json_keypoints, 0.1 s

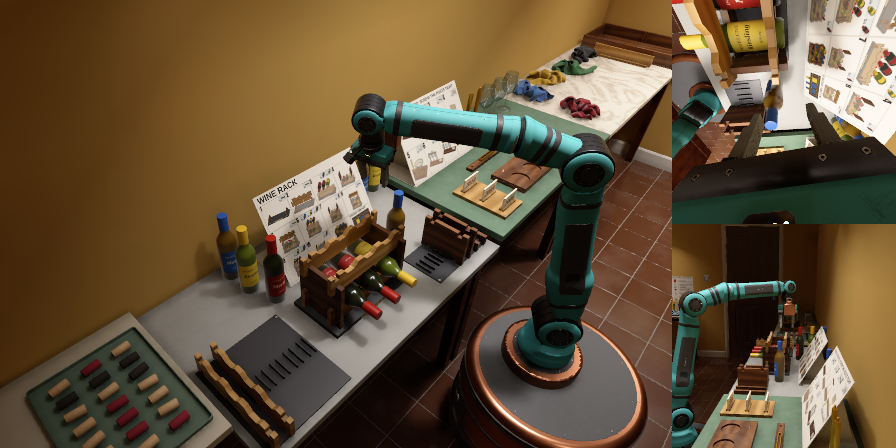R 588 349 309, 2 -19 -98, 97 23 -2, 60. Base. Camera -187 1205 1085, 57 -52 -64, -67 -75 1
{"arm": {"points": [585.6, 371.0, 426.8, 549.2, 339.5, 309.9, 626.7, 357.8, 307.9]}, "base": [0.0, 0.0, 0.000]}

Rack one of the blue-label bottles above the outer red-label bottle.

{"arm": {"points": [644.1, 296.0, 438.9, 609.6, 271.1, 319.8, 685.4, 295.5, 319.4]}, "base": [0.0, -0.1, 0.000]}
